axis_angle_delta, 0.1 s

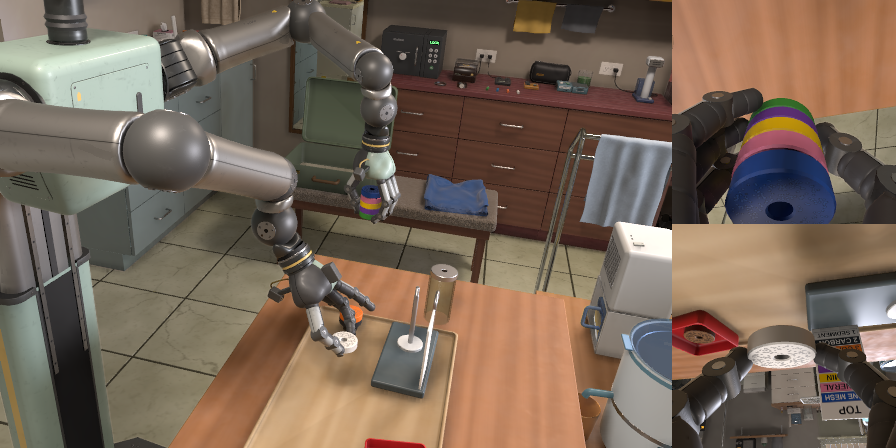R 583 -9 122, 59 -2 -81, 2 100 -1, 40, tips 0 -31 145, 23 91 138, 0 27 146, -23 90 139. L 508 359 196, 0 0 -100, -99 15 0, 41, tips 0 28 145, 23 -23 146, 0 -30 147, -23 -21 145. Base. Camera 830 -825 760, -29 85 -44, 94 35 6

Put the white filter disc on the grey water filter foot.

right position: 2.2 4.0 2.6; rotation: -0.01 0.01 1.00 5.5; gripper: 2.5; thumb: 0.0 1.7 -0.5; index: 0.0 -0.7 0.4; middle: 0.0 -2.6 -0.9; ring: 0.0 -0.7 0.4
left position: 0.0 -0.1 0.1; gripper: 2.6; thumb: 0.0 -0.9 -0.2; index: 0.0 0.2 -0.1; middle: 0.0 1.2 -0.3; ring: 0.0 0.0 0.0
base: 0.0 0.0 0.0
